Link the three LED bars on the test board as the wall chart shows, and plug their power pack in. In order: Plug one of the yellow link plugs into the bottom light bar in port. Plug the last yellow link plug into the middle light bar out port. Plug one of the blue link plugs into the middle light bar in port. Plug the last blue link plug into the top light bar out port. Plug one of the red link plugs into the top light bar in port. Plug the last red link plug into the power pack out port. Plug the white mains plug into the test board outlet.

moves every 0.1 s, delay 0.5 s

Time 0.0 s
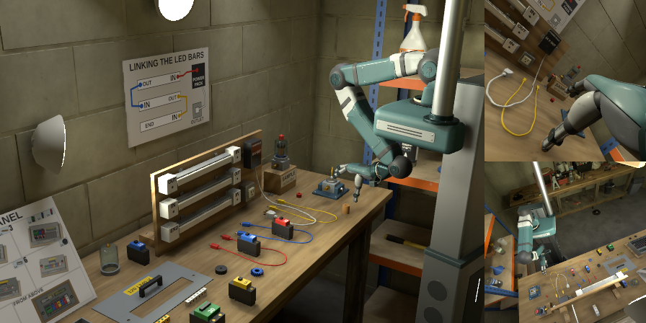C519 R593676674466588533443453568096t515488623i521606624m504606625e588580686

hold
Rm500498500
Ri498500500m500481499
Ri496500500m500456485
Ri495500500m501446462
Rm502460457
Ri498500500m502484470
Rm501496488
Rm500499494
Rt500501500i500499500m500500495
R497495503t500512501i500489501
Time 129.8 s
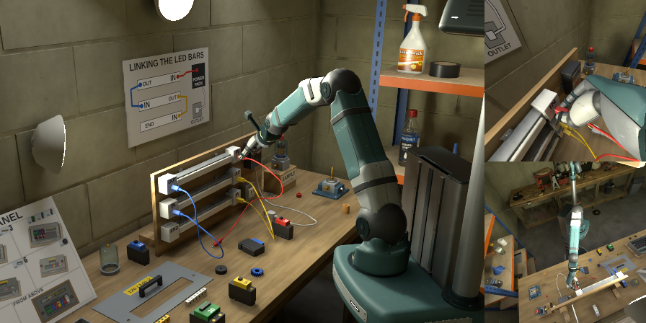C519 R502646670431571515540519590001t514536624i516559626m507545563e562565563

R503500498498503502500t501499500m500498503
R502501499499502502500i500499499m500497505
R502501499499502502500m500499507
R502500499499502502500
R502500498498502502500m500500504
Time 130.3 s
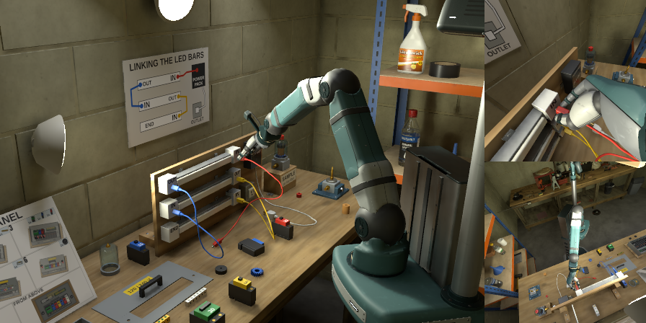C519 R502646670430570515541521589007t513532624i515564626m507545563e562565563

R501501498498502502500m499500502
R501501498498502502500m499500502
R502500498499502502500m500501502
R502500498499503502500
R502501499499503502500m500501502
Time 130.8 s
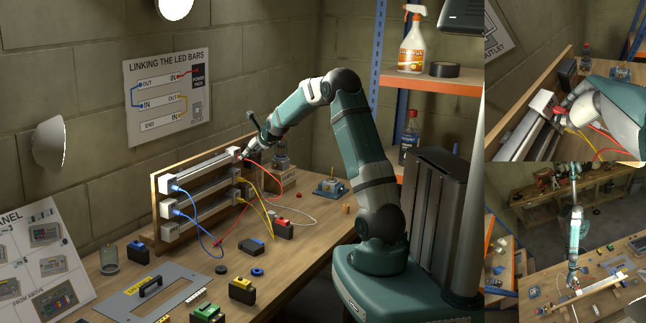C519 R503646669429568517544524587007t514531624i516564625m507543570e562564563

R502501499498502502500t501499500
R502501499498502502500
R502501498499502502500
R502501498499502502500
R502501498498502502500
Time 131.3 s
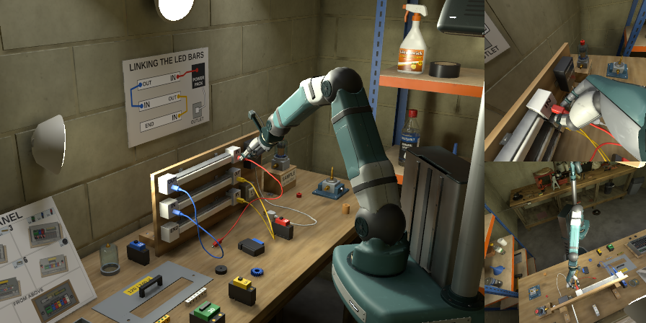C519 R504646668427566518547528584007t514531624i516564625m507543573e563564562

R502501499498503502500
R502501499498503502500
R502500499499502502500
R502500498499502502500
R502501498499502502500
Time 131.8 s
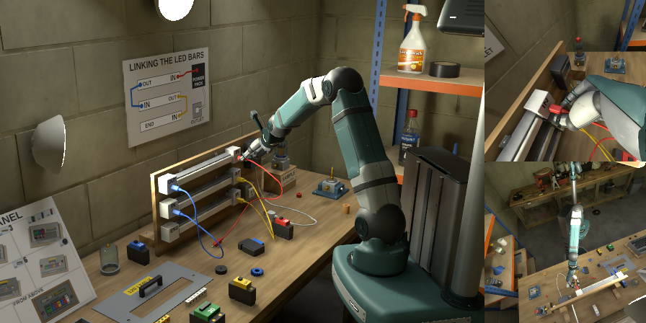C519 R505647667426564520549532581008t515530624i516564625m506544574e563563562

R501501499499502501500
R501500500499501501500
hold
hold
hold
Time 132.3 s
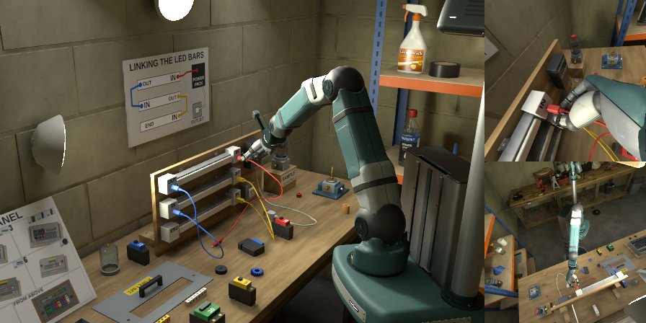C519 R506647667424562522552536578008t515530624i516564625m506544574e564563561

hold
hold
R500499500
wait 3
Rt500504500i500496500
hold
Ri500495500
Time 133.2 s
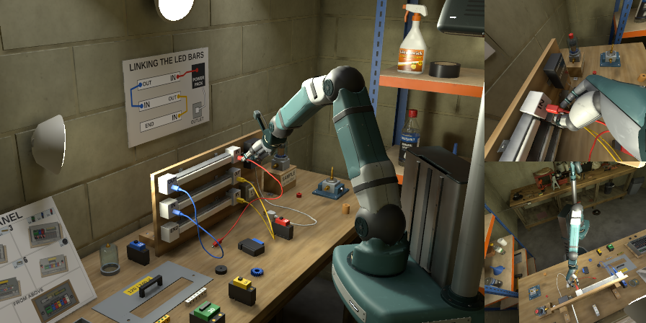C519 R506647666424561522553538576008t515530624i516564625m506544574e564563561

Rt500503500i501495500
Ri501497500
Rt500501500
Rt501505498i501494497m500500498
Rm500500497
R498500501t501506498i501493498m500500497
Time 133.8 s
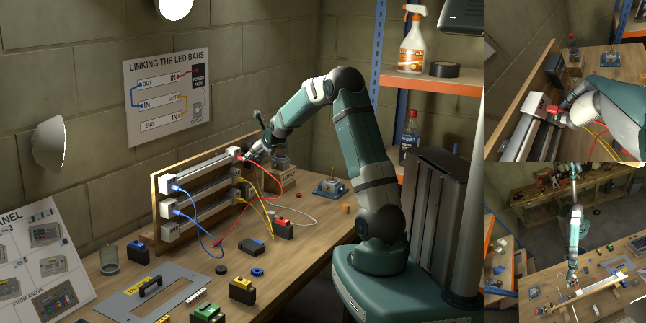C519 R506647667424561522553538576003t515534624i516559626m506544574e564563561

R495500503m500500497
R492499504500499500500t501506499m500500497
R490499505
R490501504500499500500t504507499
R492502504t508508499m500500499
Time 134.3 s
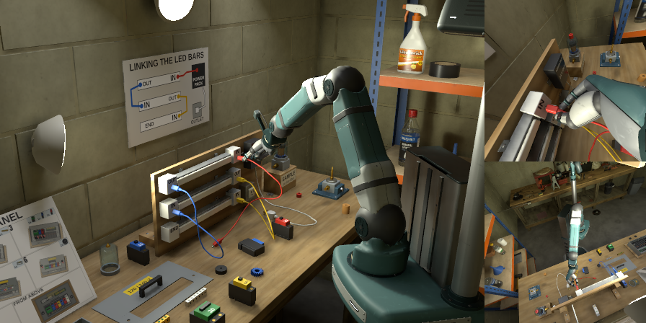C519 R506647666424561522553538576000t515535624i516557624m506544572e564563561

Rt510509498i501492497m500500498
hold
R495501504t507510497i502489496m500500498
Rt507511497i502488496m500500498
hold
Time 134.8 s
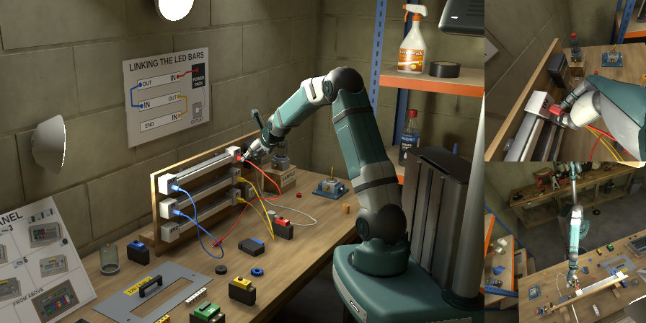C519 R504647667424561521552538577001t509535624i516557625m506544569e563563562

Rt508513497i502486495m500500498
Rt508514496i502485494
hold
Rt508516495i503483494m500501498
R496501504t508517495i503482493
